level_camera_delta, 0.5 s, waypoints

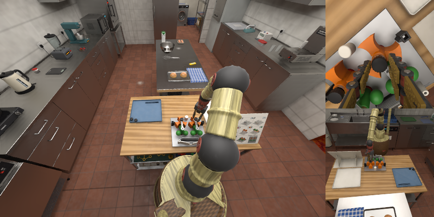R 307 828 552, 0 100 0, 81 0 -59, 37. Base. Camera 1792, 0 78 63, 100 0 0

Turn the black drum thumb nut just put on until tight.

R500500500500500500463 B500500500
